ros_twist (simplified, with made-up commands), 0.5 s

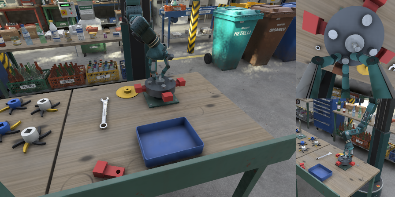R 477 169 102, 0 0 -100, 21 -98 0, 28, tips 0 -22 153, 20 11 153, -19 11 152. Base. Camera 1232 189 478, -82 -8 -57, -7 100 -3

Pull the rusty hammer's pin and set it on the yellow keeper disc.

twist: {linear: {x: 0.000, y: 0.000, z: 0.000}, angular: {x: 0.00, y: 0.00, z: 0.00}}
gripper: {position: 0.002}
thumb: {thumb_x: 0.000, thumb_y: 0.015, thumb_z: 0.000}
index: {index_x: -0.018, index_y: -0.010, index_z: 0.000}
middle: {middle_x: 0.015, middle_y: -0.009, middle_z: 0.000}
cmd_vel: {linear: {x: 0.000, y: 0.000}, angular: {z: 0.000}}
